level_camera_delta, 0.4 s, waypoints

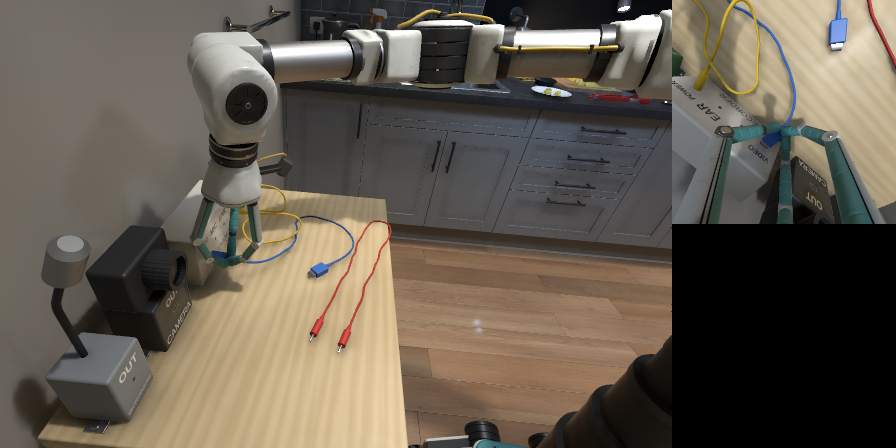R -153 396 443, -16 98 11, 12 13 -98, 3, tips 0 -12 200, -1 1 198, -7 7 199. Camera 445, 4 58 82, 100 -6 0

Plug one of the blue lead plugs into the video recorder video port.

R497498501500500500497t500509497i494495497m506494497
